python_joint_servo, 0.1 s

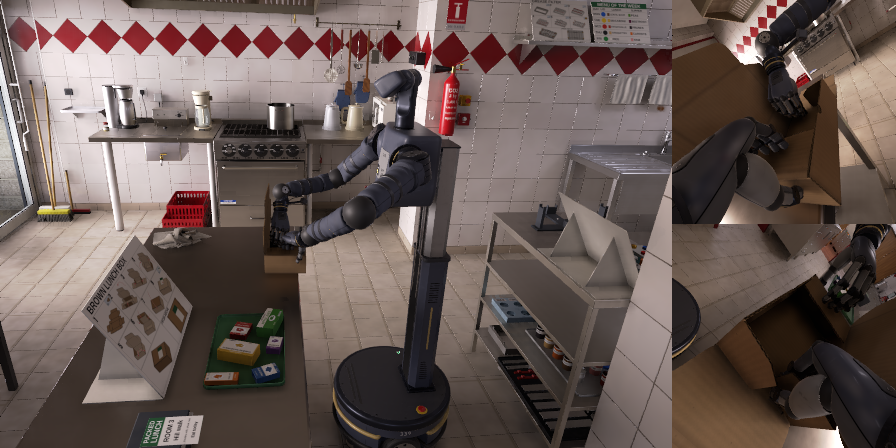R joints 32 36 -44 90 76 -69 -71, 495 -144 900, 16 -1 -99, -12 99 -3, 0, tips 21 41 124, 21 54 126, 5 48 122, -11 46 119, -27 48 109. L joints 77 49 -118 109 26 -1 42, 451 68 954, 13 -32 -94, -35 87 -35, 55, tips 15 -15 125, 21 -82 126, 4 -87 125, -12 -90 121, -27 -92 108. Torso joints 829. Base. Camera 539 1676 1740, -14 -91 -38, -99 14 3
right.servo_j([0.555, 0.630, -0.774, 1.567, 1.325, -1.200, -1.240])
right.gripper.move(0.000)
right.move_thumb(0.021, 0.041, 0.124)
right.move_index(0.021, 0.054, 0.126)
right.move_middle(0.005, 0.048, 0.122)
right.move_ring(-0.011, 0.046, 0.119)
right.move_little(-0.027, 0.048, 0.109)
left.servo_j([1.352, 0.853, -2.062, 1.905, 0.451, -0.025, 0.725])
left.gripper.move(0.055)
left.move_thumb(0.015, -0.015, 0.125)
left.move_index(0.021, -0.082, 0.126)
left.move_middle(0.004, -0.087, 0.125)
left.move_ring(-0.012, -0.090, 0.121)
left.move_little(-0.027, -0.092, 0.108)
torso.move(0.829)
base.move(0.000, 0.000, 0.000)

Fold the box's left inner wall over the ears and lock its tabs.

right.servo_j([0.551, 0.623, -0.779, 1.551, 1.326, -1.195, -1.252])
right.move_thumb(0.020, 0.071, 0.109)
right.move_index(0.019, 0.032, 0.117)
right.move_middle(0.005, 0.046, 0.121)
right.move_ring(-0.012, 0.047, 0.120)
right.move_little(-0.028, 0.048, 0.108)
left.servo_j([1.456, 0.768, -2.193, 1.822, 0.464, 0.123, 0.746])
left.gripper.move(0.021)
left.move_thumb(0.017, -0.037, 0.120)
left.move_index(0.021, -0.071, 0.124)
left.move_middle(0.004, -0.079, 0.124)
left.move_ring(-0.012, -0.080, 0.121)
left.move_little(-0.027, -0.082, 0.109)
